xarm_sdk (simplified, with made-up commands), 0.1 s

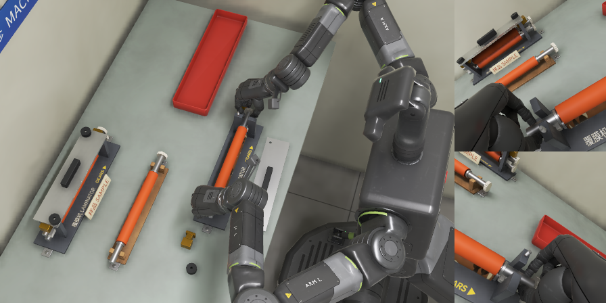R 468 -153 72, 0 11 -99, 100 0 -1, 4, tips 15 32 124, 16 57 125, 7 44 68, -10 40 60, -21 39 54. L 467 156 72, 0 -10 -99, -100 0 0, 4, tips 15 -32 124, 16 -58 125, 6 -44 67, -10 -40 59, -21 -40 54. Base. Camera 219 784 1456, 16 -49 -85, -95 -33 1
right.set_servo_cartesian([467.7, -153.0, 71.9, -179.7, -6.3, 89.9])
right.set_gripper_position(34)
right.move_thumb(15.1, 32.0, 123.8)
right.move_index(15.9, 57.4, 125.2)
right.move_middle(6.6, 44.2, 67.8)
right.move_ring(-9.5, 40.0, 59.6)
right.move_little(-20.8, 39.3, 54.1)
left.set_servo_cartesian([467.4, 156.0, 72.3, -179.8, -5.9, -90.0])
left.set_gripper_position(33)
left.move_thumb(15.3, -32.2, 123.8)
left.move_index(15.8, -57.6, 125.4)
left.move_middle(6.4, -44.4, 67.0)
left.move_ring(-9.5, -39.8, 58.6)
left.move_little(-21.2, -39.8, 53.6)
base.move(0.0, 0.0, 0.0)

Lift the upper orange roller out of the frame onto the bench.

right.set_servo_cartesian([467.7, -153.0, 76.8, -179.7, -6.3, 89.9])
right.set_gripper_position(0)
right.move_thumb(16.8, 47.6, 118.5)
right.move_index(18.7, 40.7, 118.4)
right.move_middle(6.6, 44.2, 64.8)
right.move_ring(-10.4, 40.2, 58.1)
right.move_little(-20.8, 40.3, 52.1)
left.set_servo_cartesian([467.4, 156.0, 77.1, -179.8, -5.9, -90.1])
left.set_gripper_position(0)
left.move_thumb(16.3, -48.1, 118.5)
left.move_index(18.7, -40.8, 118.6)
left.move_middle(6.4, -44.3, 64.8)
left.move_ring(-9.6, -39.9, 58.0)
left.move_little(-21.1, -40.7, 52.1)
base.move(-0.1, 0.1, 0.0)
